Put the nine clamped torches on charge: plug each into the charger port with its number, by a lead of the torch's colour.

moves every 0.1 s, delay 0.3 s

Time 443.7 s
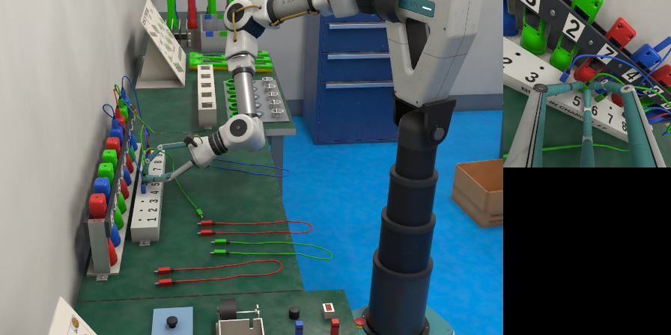C527 R433699630411545499493490599005t500486699i507504697m498504697e499611702

Rt500535484i465477478m532477477
R505504503
R505501502t500527489i473482485m525482484
Rt500509497i490494496m509494496
Rt500499500i501500500m500501500
Rt500499500i501500500m499500500
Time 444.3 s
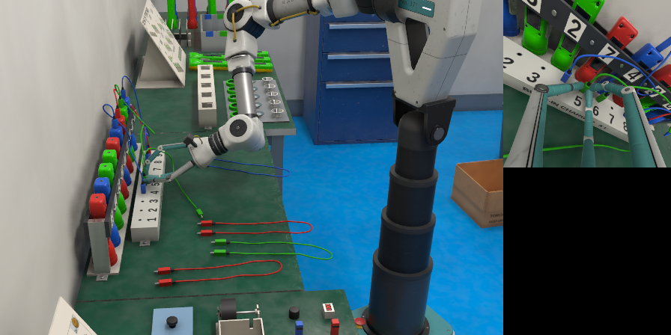C527 R433699630411545498493490599005t500487698i505506697m498505697e499611702

R504501502t500499500i501500500m499500500
Rt500499500i500500499m497501500
hold
Rt500501499i499500500m496501500
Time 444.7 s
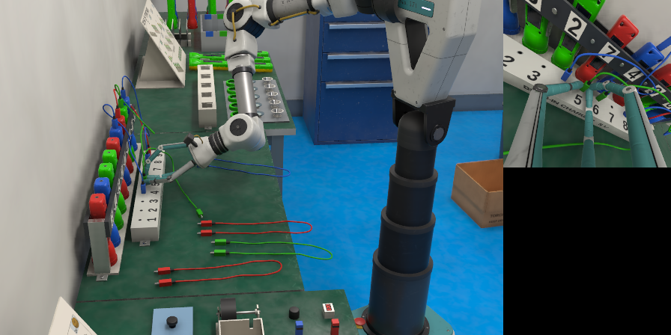C527 R433700630411546498493490599011t500483699i509507697m498506697e499610702

R504498501t500499499i500501500m494502500
R512493501t500495500i505503501m484506502
R524486500t500494500i507503501m479506503
R537479499t500497501i507502502m480505503
R548473497t500501501m486503502
R556468494i502500501m500500501
